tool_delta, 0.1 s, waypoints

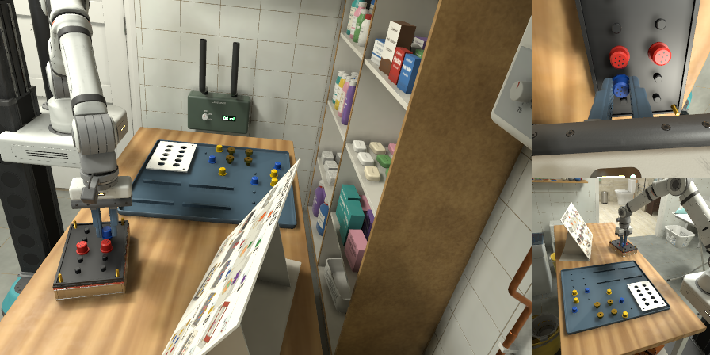R -287 547 664, 0 100 0, -97 0 -24, 19. Base. Camera 614, 5 50 86, 99 -10 0

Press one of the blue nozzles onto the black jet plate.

R500500511501500501491 B500500500
